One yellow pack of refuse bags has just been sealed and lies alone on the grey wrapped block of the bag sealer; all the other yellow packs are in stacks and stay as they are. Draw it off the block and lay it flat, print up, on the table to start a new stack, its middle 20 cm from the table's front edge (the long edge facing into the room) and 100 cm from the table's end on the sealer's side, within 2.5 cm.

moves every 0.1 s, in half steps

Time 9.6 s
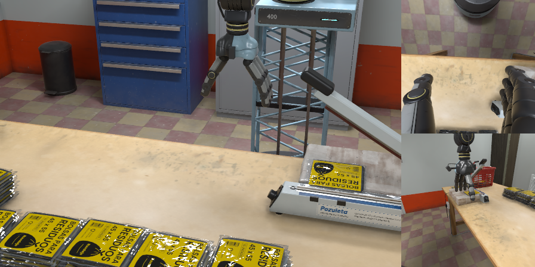C527 R524648606500600500596500472152t500408676i530590678m500590678r470590678e547496684

hold
R506502492499500497500t500503500i500497500m500497500r500497500
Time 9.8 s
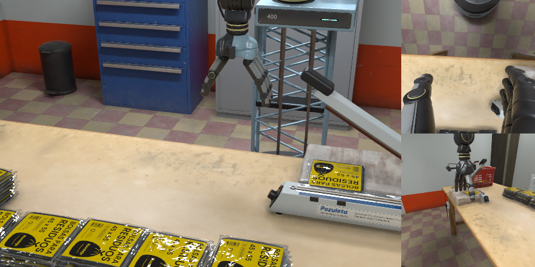C527 R524648606500600500596500472152t500408676i530590678m500590678r470590678e547496685

R513504482498500495500t500507500i500493500m500493500r500493500
R526508466497500492500t500510500i500490500m500490500r500490500
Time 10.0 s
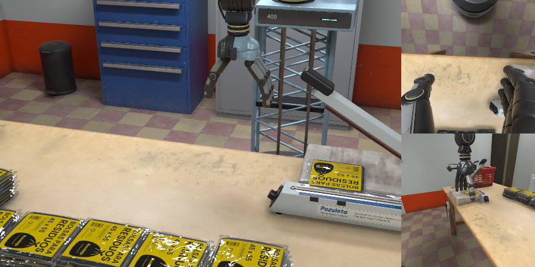C527 R526648603502600499596498472148t500413677i530584679m500584679r470584679e547497684

R538510450496500489500t500510499i500490499m500490499r500490499
R548514434496500485500t500509499i500490499m500490499r500490499
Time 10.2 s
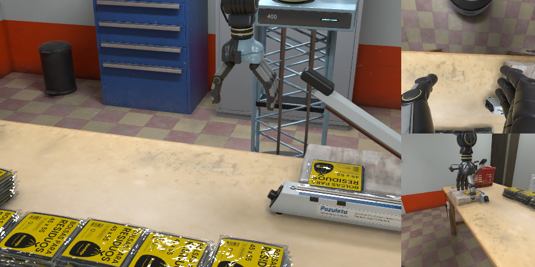C527 R530649597506600498596493472134t500419676i530577678m500577678r470577678e546500682

R555518425494500481500t500507500i500490500m500490500r500490500
R555520420494500481500t500507500i500490500m500490500r500490500
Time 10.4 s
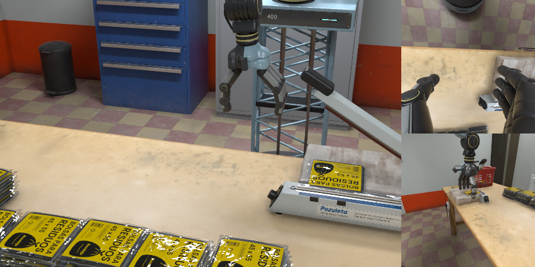C527 R536651589513599496595487472124t500423676i530571678m500571678r470571678e543504678

R557522421492500480500t500507500i500490500m500490500r500490500
R558524419493500479500t500507500i500489500m500489500r500489500
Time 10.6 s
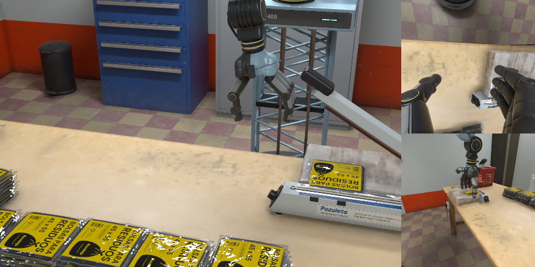C527 R543654581519598494594480472114t500428676i530565678m500565678r470565678e541509674

R556526418493500479500t500508499i500489500m500489500r500489500
R554528417493500479500t500508499i500489500m500489500r500489500
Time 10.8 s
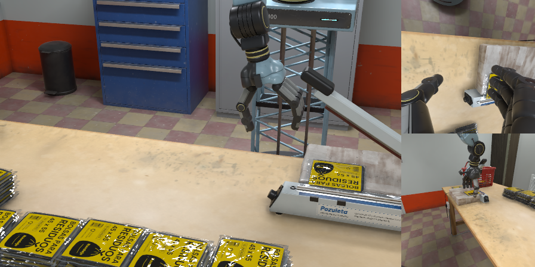C527 R548656573527596493592473473102t500432676i530558678m500558678r470558678e538516669

R555532420492500480500t500509500i500489500m500489500r500489500
R550538420492502480500t500509500i500495500m500495500r500495500
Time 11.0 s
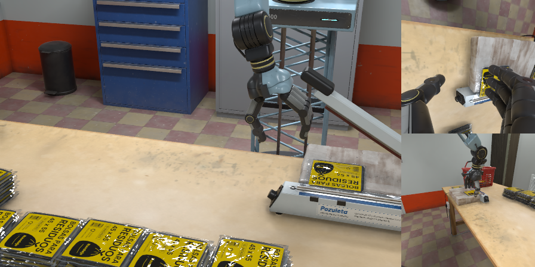C527 R554660564533594491590466473091t500437676i530551678m500551678r470551678e536523665

R550542420493502479500t500510500i500495500m500495500r500495500
R541546426492500480500t500510500i500495500m500495500r500495500
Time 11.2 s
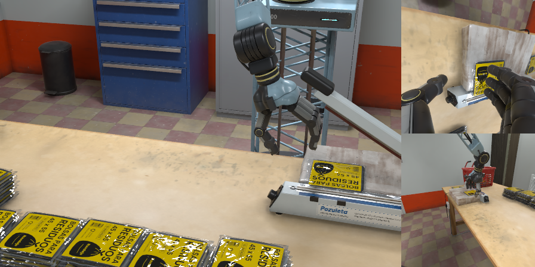C527 R560664556540591489587459474084t500442676i530550678m500550678r470550678e535532660

R531546437493500483500t500510500i500496500m500496500r500496500
R520542454t500503500i500497500m500497500r500497500
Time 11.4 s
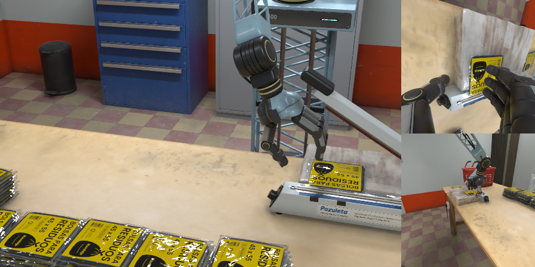C527 R563669550545589488585454474076t500448676i530547678m500547678r470547678e533541656

R511540468496502496500t500512499i500492499m500492499r500492499
R506530478t500502500i500499500m500499500r500499500
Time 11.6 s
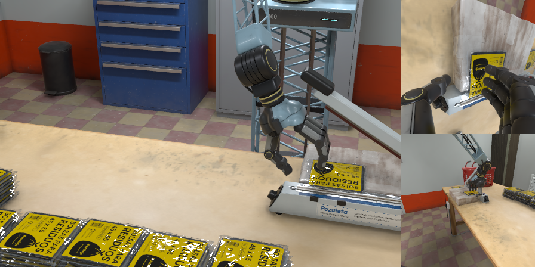C527 R564673547545588487585453475068t500452676i530543678m500543678r470543678e534547653

R499520488t500505500i500499500m500499500r500499500
R498510495t500499500i500504500m500504500r500504500
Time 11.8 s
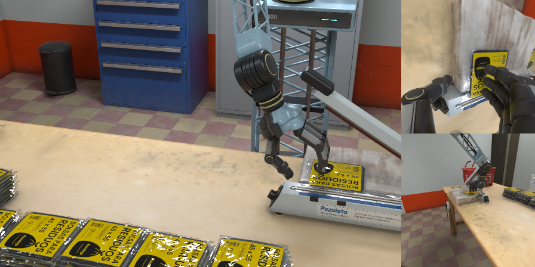C527 R564674546545588487584453475068t500452676i530544678m500544678r470544678e533549652

hold
Ri500502500m500502500r500502500
hold
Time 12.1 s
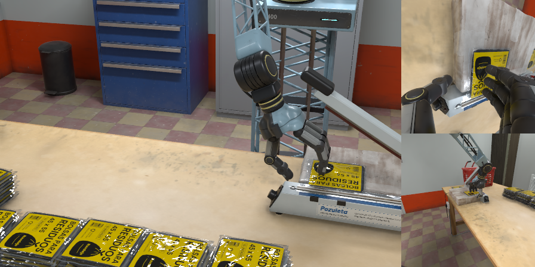C527 R563675546545588486584453475071t500452676i530546678m500546678r470546678e533550652

hold
R502502501
R504506502
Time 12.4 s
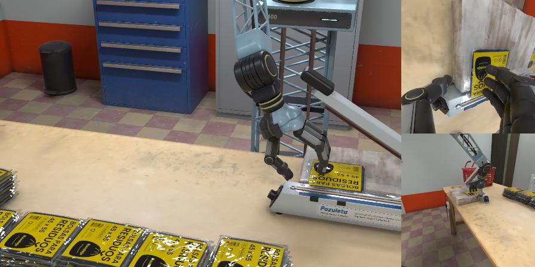C527 R564675546545588486584453475071t500452676i530546678m500546678r470546678e533550652

R505510503
R505510503
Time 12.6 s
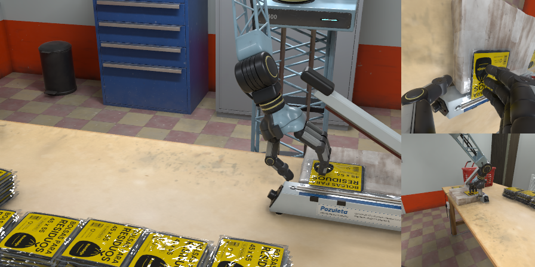C527 R564675546545588486584453475071t500452676i530546678m500546678r470546678e533550652

R505510503
R504510502
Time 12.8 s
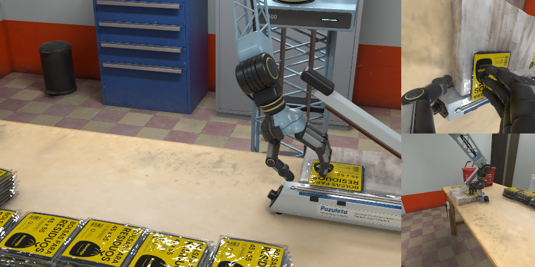C527 R565677546545588486584453475071t500452676i530546678m500546678r470546678e533550652

R502512501
R500512500
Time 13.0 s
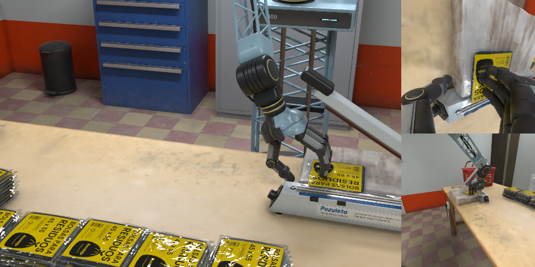C527 R565678547545588486584453475071t500452676i530546678m500546678r470546678e533551652

R500512500
R500512500e507506495
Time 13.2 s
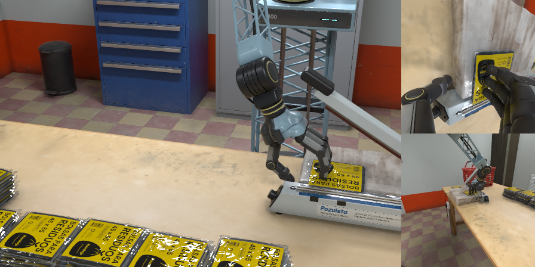C527 R565679546545588486584453475071t500452676i530547678m500546678r470546678e533552652

R500498500e500498500
Ri500499501m500499501
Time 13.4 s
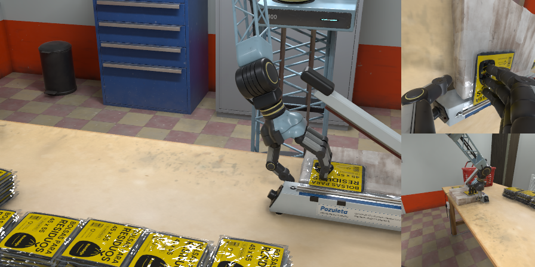C527 R565679546546588486584452475072t500452676i530547678m500547678r470547678e533552652

Rr500499501
hold
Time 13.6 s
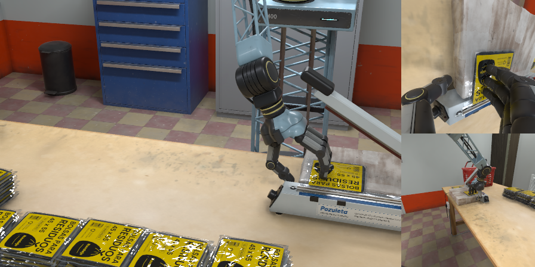C527 R565679547546588486584452475072t500452676i530547678m500547678r470547678e533552652

Ri500499500
Ri500499500
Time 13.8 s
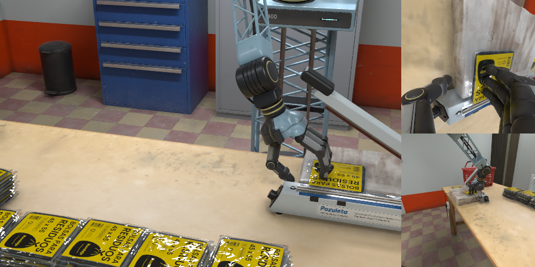C527 R565679547545588486584452475071t500452676i530547678m500546678r470546679e533552652

hold
R502504501i500499500
R496506503m500499499r500500499
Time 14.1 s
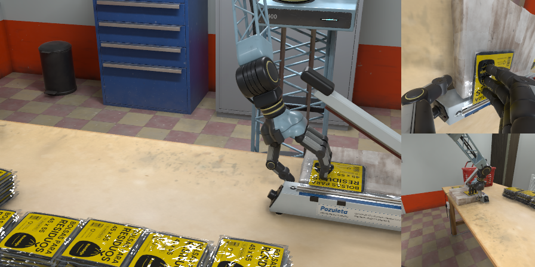C527 R565679547545588486584452475071t500452676i530547678m500546678r470546679e533552652

R486506511
R475504519
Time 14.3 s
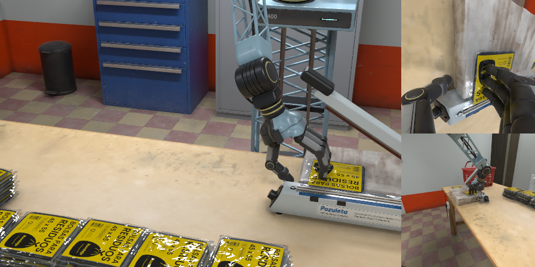C527 R564679547546588486584452475071t500452676i530547678m500547678r470547678e532552652

R463504526i500498500r500499500
R457504528
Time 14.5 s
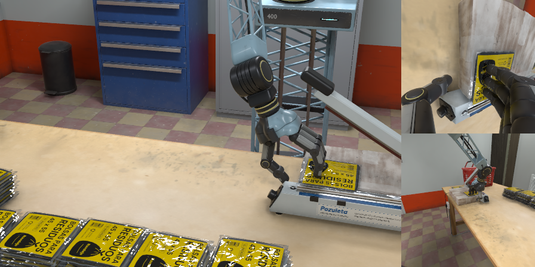C527 R561679550546588486584452475072t500452676i530547678m500547678r470547678e530551654

R461504525
R470504521i500497499m500498500
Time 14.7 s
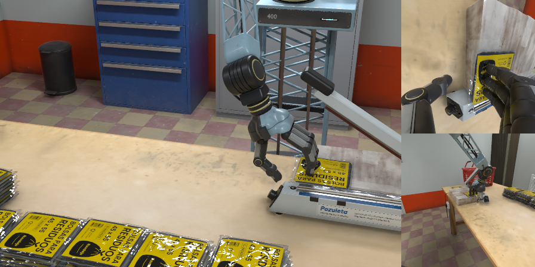C527 R556679552546588486584452475072t500452676i530547678m500547678r470547678e527550656

R481504515r500498500
R487502509
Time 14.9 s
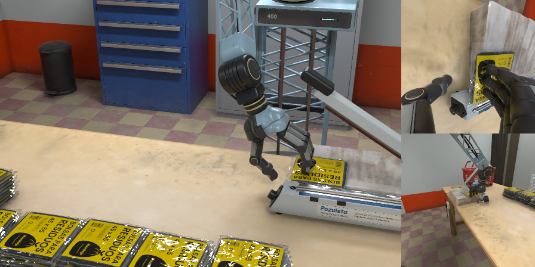C527 R554679554546588486584452475072t500452676i530547678m500547678r470547678e525549657

Ri500497500
R496504503
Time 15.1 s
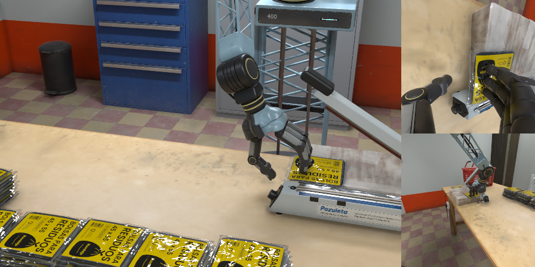C527 R554679554546588486584452475071t500452676i530546678m500547678r470547678e525549657

Rm500498500
Rm500498501
Rr500498501
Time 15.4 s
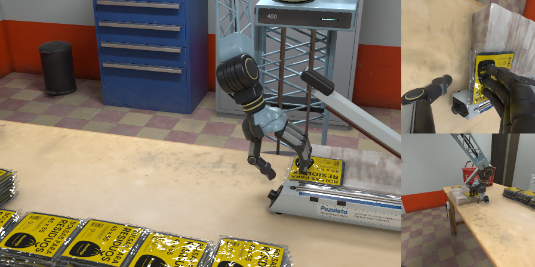C527 R554679554546588486584452475071t500452676i530546678m500547678r470547678e525549657

R499502502500500500500t500502500i500497500m500497500r500497500
R502502501500498496500t500505500i500495500m500495500r500495500
